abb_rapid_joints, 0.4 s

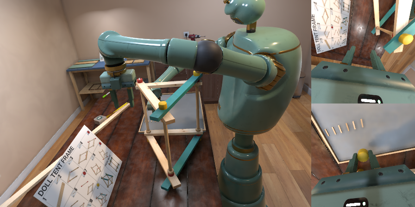R joints 71 21 -99 64 -124 80 114, 510 -153 88, 0 0 -100, -100 0 0, 31. L joints 124 38 -120 59 -104 119 -113, 535 357 484, 0 0 -100, -100 -2 0, 46. Torso joints 545. Base. Camera 309 985 825, 15 -87 -48, -99 -11 -12
T_ROB_R: MoveAbsJ [70.8,21.0,-98.5,64.4,-124.0,80.5,114.1], vmax, fine, tool0;
T_ROB_R: g_MoveTo 31.4;
T_ROB_L: MoveAbsJ [124.0,37.6,-119.8,59.1,-104.1,118.9,-113.1], vmax, fine, tool0;
T_ROB_L: g_MoveTo 46.2;
Set_torso [545.2];
Set_base [0.0,0.0,0.0];

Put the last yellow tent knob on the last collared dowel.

T_ROB_R: MoveAbsJ [70.8,21.7,-98.4,65.1,-124.0,80.2,114.1], vmax, fine, tool0;
T_ROB_R: g_MoveTo 0.4;
T_ROB_L: MoveAbsJ [124.3,37.5,-119.7,60.0,-104.1,119.0,-112.2], vmax, fine, tool0;
Set_base [16.8,43.0,0.0];
